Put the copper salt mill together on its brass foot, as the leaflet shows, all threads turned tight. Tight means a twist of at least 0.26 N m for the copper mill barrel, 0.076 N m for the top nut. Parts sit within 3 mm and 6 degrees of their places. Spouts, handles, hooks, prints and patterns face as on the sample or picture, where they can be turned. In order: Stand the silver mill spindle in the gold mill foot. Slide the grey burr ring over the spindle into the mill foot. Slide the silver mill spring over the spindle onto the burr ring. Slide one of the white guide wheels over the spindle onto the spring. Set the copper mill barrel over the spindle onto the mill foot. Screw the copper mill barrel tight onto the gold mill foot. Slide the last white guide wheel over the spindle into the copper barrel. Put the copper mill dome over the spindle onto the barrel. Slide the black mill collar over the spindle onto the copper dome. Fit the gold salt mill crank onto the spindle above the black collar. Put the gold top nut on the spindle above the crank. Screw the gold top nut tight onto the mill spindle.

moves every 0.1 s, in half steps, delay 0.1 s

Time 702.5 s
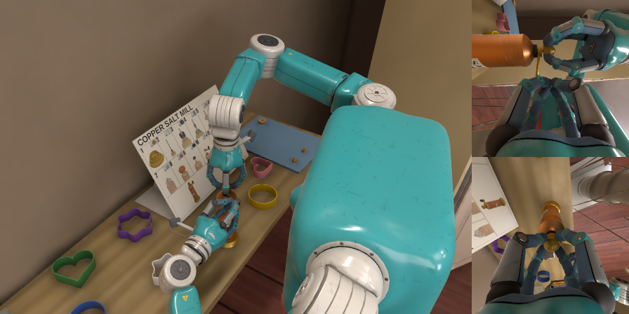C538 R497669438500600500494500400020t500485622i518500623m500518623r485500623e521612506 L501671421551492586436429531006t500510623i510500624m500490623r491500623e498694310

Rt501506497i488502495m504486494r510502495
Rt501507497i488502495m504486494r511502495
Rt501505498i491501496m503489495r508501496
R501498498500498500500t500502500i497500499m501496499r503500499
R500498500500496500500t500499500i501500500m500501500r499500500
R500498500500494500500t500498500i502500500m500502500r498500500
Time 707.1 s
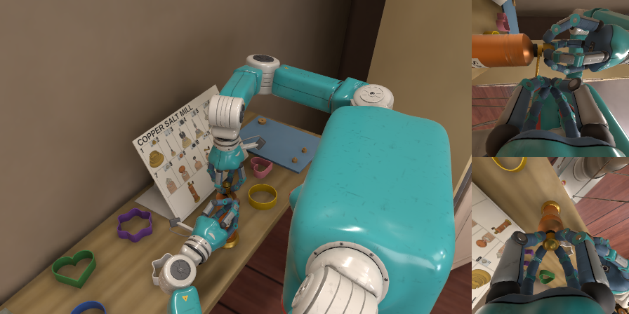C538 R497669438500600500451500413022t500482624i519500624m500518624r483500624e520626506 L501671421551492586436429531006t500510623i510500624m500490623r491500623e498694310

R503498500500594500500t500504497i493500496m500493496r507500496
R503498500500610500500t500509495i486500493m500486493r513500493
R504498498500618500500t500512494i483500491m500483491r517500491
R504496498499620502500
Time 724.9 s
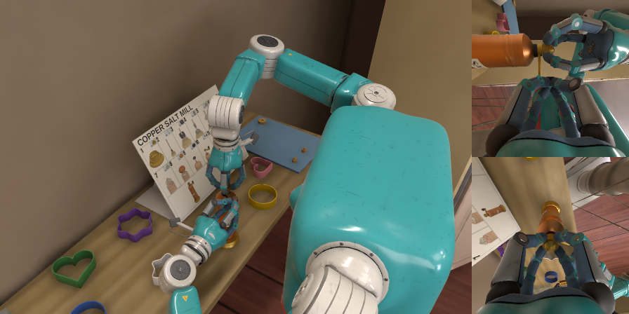C538 R497669438500600500490500401019t500485623i516500623m500517623r483500622e521613506 L501671421550491586436429531006t500510623i510500624m500490623r491500623e498694310

R501496498500494500500t500503498i496500498m500495498r504500498
R503496500500492500500t500499500i501500500m500501500r499500500
R503496500500488500500t500498500i502500500m500502500r498500500
R501496498500462500500t500497500i503500500m500503500r497500500
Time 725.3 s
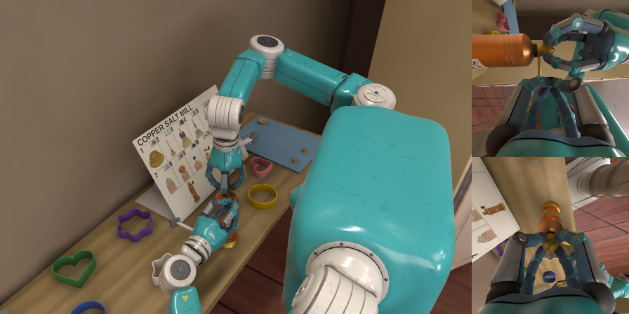C538 R497669438500600500495500400023t500483623i518500623m500519624r481500623e521613506 L501671421551492586436429531006t500510623i510500624m500490623r491500623e498694310

R501498498500432500500t500496500i504500500m500504500r496500500
R501498498500406500500t500494500i506500500m500505500r494500500
R501498498500390500500t500495500r496500500
R500498497500382500500t500496500i504500500r497500500
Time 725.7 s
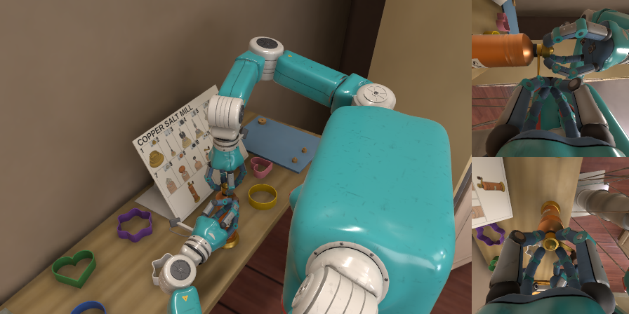C538 R497669438500600500539500408030t500479623i521500623m500522623r478500623e521615506 L501671421551492586436429531006t500510623i510500624m500490623r491500623e498694310

R501498498500380500500
R502498497500380500500m500501500
R502498497500380500500
R504498498500380500500
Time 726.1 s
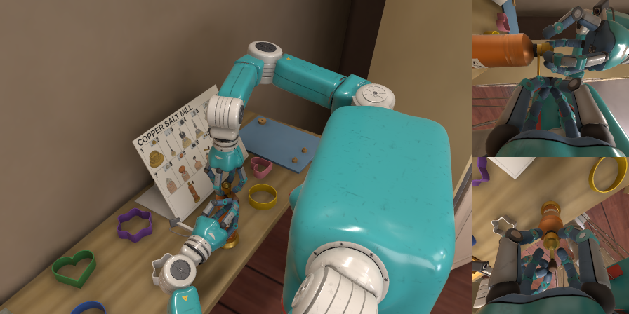C538 R497669437500600500598500482037t500475623i525500623m500525623r475500623e520618505 L501671421551492586436429531006t500510623i510500624m500490623r491500623e498694310

R503498500500380500500
R503498500500380500500
R503496500500380500500e500502500
R503496500500380500500
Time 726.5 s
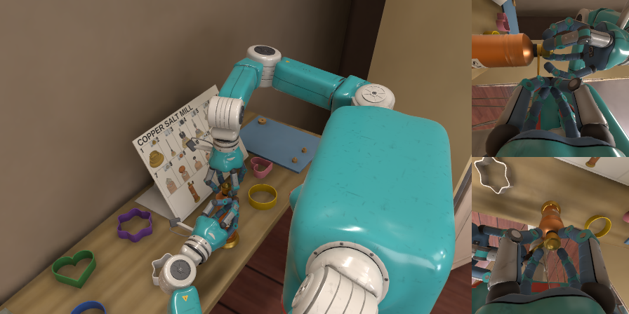C538 R497669437500600500575500566037t500475623i525500623m500525623r475500623e520620505 L501671421551492586436429531006t500510623i510500624m500490623r491500623e498694310

R503498500500380500500
R504498501500380500500
R504498501500378500500
R502498501500380500500
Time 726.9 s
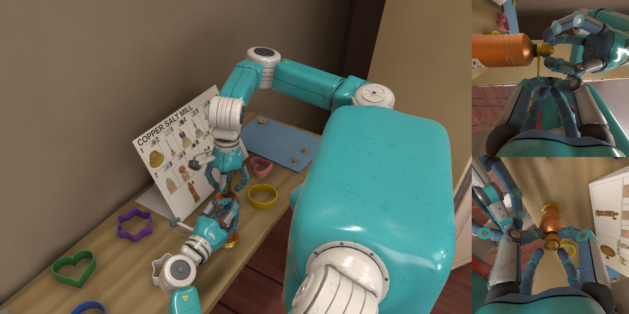C538 R498669437500600500496500600037t500475623i525500623m500525623r475500623e520621506 L501671421550492586436429531006t500510623i510500624m500490623r491500623e498694310

R502498501500380500500
R502498501500380500500
R502498501500380500500
R502498501500380500500
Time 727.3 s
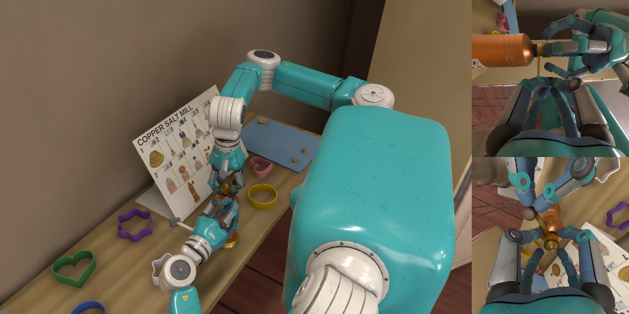C538 R498669437500600500419500559037t500475623i525500623m500525623r475500623e520623506 L501671421551491586436429531006t500510623i510500624m500490623r491500623e498694310

R502496501500380500500
R500496500501378498500
R500498500501378498500
R500498500500380500500
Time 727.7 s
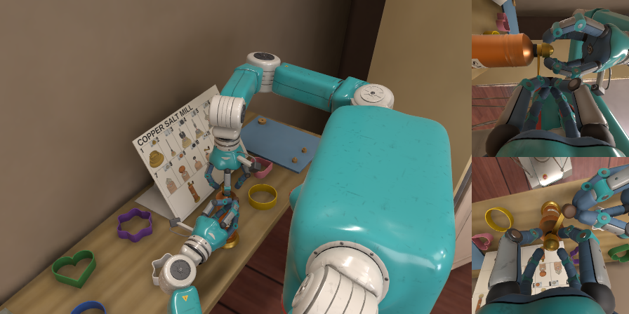C538 R498669438500600500404500473037t500475623i525500623m500525623r475500623e520625506 L501671421551492586436429531006t500510623i510500624m500490623r491500623e498694310

R500498500500384500500
R500498500500396500500
R500498500500416500500
R500496500500452500500
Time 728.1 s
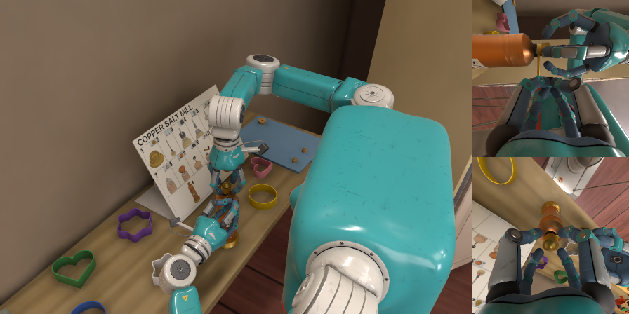C538 R497669438500600500453500412037t500475623i525500623m500525623r475500623e520626506 L501671421551491586436429531006t500510623i510500624m500490623r491500623e498694310

hold
hold
hold
hold
R503498500500502500500t500505500i495500500m500494500r504500500
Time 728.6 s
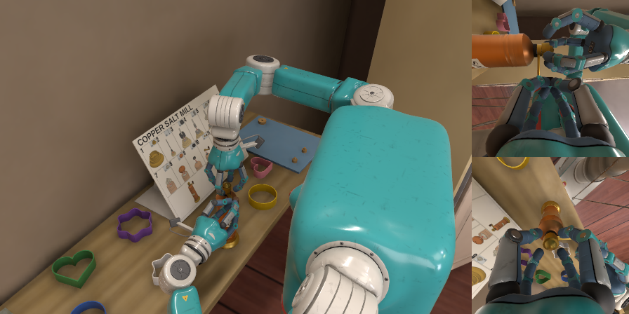C538 R497669438500600500465500406037t500475623i525500623m500525623r475500623e520626506 L501671421551492586436429531006t500510623i510500624m500490623r491500623e498694310

R503498500500504500500
R501498498500506500500t500505500i494500500m500494500r504500500
R501498498500510500500t500505500i494500500m500494500r504500500
R503498500500522500500t500505500i494500500m500494500r504500500
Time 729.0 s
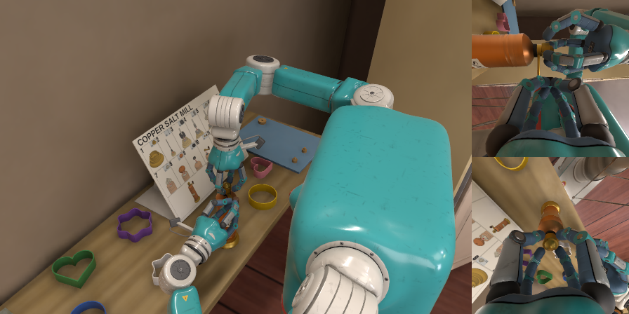C538 R497669438500600500461500408025t500481623i519500623m500519624r479500623e520626506 L501671421551492586436429531006t500510623i510500624m500490623r491500623e498694310

R502498501500542500500t500505500i494500499m500494499r504500500
R502498501502574501500t500499500i499500499m500499499r505500500
R503498500502604501500t500502499i497500499m500495498r501500500
R504498498500616500500t500507497i491500496m500489495r507500497
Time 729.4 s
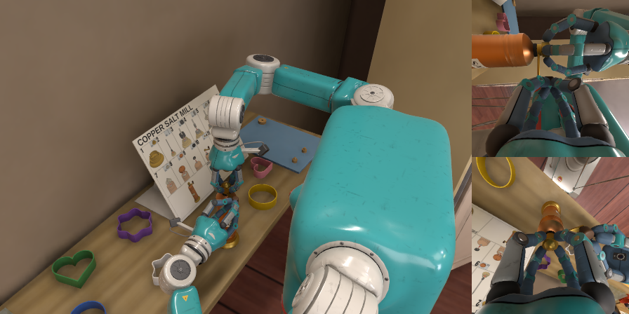C538 R497669438500600501420500440022t500482624i518500624m500518624r482500624e520625506 L501671421550491586436429531006t500510623i510500624m500490623r491500623e498694310

R504498498499620502500t500512495i484500493m500483492r513500493
R503498500499620502500t500513494i482500491m500481490r516500491
R503498500500620500500m500481490e502488504
R502498497500620500500r515500492
